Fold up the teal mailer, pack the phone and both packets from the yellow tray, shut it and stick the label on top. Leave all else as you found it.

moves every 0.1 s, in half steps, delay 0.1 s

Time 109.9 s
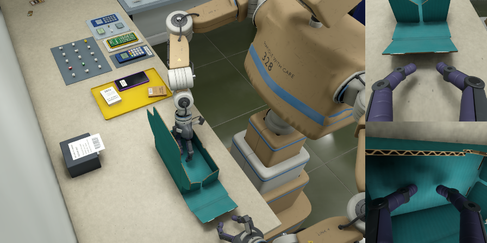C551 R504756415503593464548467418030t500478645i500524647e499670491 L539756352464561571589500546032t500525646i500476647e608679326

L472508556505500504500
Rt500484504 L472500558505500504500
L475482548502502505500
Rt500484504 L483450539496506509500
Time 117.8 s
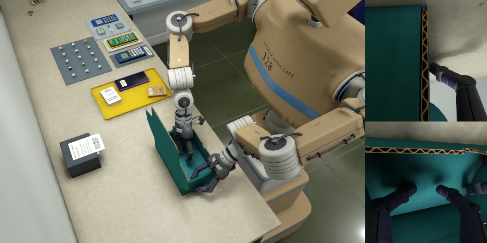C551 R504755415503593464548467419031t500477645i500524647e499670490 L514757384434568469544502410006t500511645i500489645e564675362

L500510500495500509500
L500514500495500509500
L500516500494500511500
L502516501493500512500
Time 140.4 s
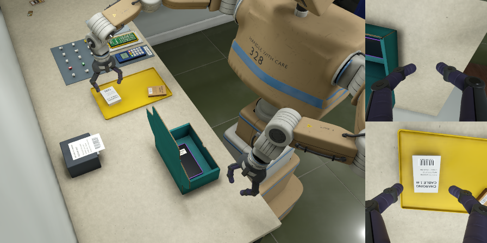C551 R425744491500600500585500553075t500454646i500545646e473655513 L546729370478597499563514424032t500525646i500476646e608648348

R504554501i500503500e506546479
R506526502
hold
hold
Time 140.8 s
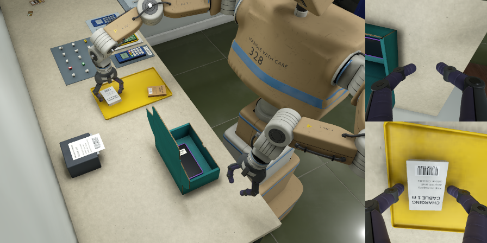C551 R425757491500600500584500555072t500455646i500544647e474665510 L546729370478598499563514424032t500525646i500476646e608648348

hold
hold
hold
R505494504
hold
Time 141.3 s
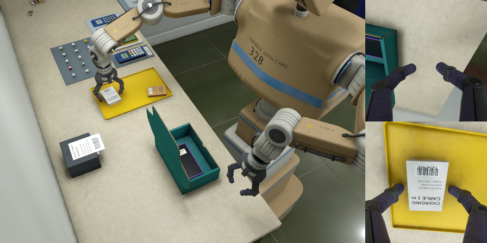C551 R425757491500600500584500555073t500455646i500545646e473665511 L546729370478598499563514424032t500525646i500476646e608648348

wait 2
Rt500505500i500495500
hold
Rt500505500i500495500
Rt500505500i500495500
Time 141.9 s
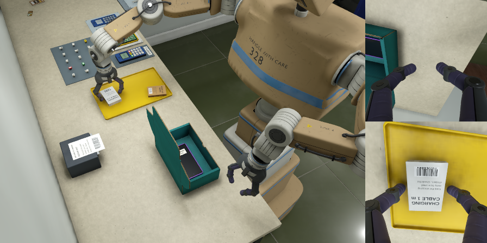C551 R425756491500600500584500555067t500459646i500542646e473664511 L546729370478598499563514424032t500525646i500476646e608648348

Rt500505500i500495500
Rt500505500i500495500
Rt500501500i500499500
Rt500503499i500495499
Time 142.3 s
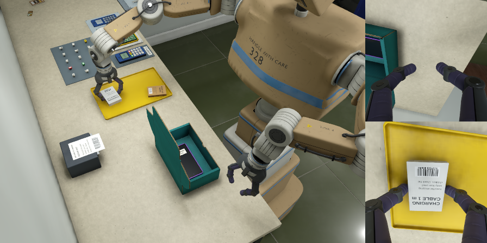C551 R425756491500600500584500555056t500464646i500536646e473664511 L546729370478598499563514424032t500525646i500476646e608648348

Rt500506499i500490499
Rt500509498i500486498
hold
Rt500510499i500486498
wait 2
R506458500t500510498
R514424497
R550422481500502500500
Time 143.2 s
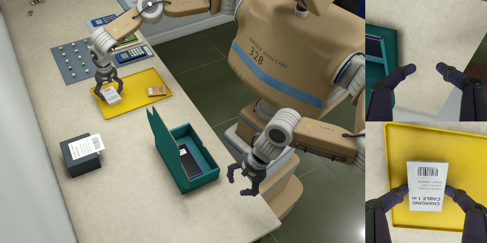C551 R425751491500600500584500555055t500465646i500536647e473659514 L545729370478598499563514424032t500525646i500476646e608648348

R590442461
R612458446500502500500
R618472442500504500500e503474516
R621480441501506498500e503474493
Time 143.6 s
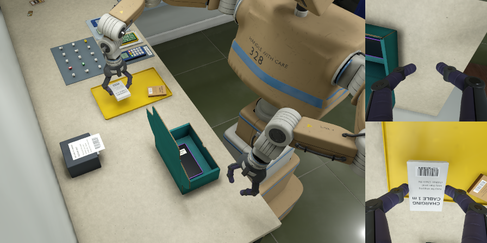C551 R440741484499600500584501554055t500465646i500536647e473652523 L546729370478598499563514424032t500525646i500476646e608648348

R623482442501506496500e504472474
R621482441e505474459
R619482440499504497500
R617482435499506497500e511482431
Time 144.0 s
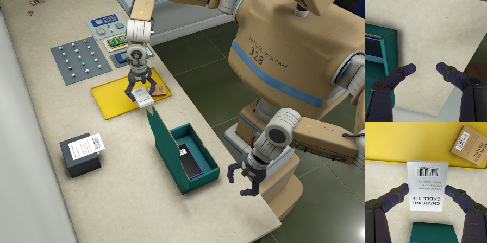C551 R468737470499600500586501551054t500465646i500536647e474645518 L546729370478598499563514424032t500525646i500476646e608648348

R611484427501506496500e520474409
R598488411501506496500e528482393
R582492396
R565496390501504498500
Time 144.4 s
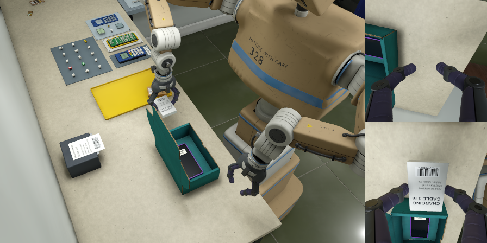C551 R489734453499600500588500547054t500465646i500536647e479642497 L546729370478597499563514424032t500525646i500476646e608648348

R557498383
R552498381
R548498390497500501500
R530498432
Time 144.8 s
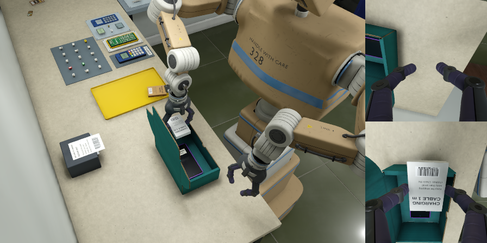C551 R501734427500600501589499545054t500465646i500536647e494644473 L546729369478597499563514424032t500525646i500476646e608648348

R510496478
hold
hold
R499498504498500499500
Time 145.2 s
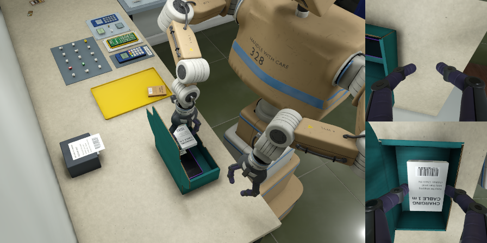C551 R503734421500600501589500545054t500465646i500536647e496645471 L546729369478597499563514424032t500525646i500476646e608648348

hold
R497526503
R490576503
R489598502
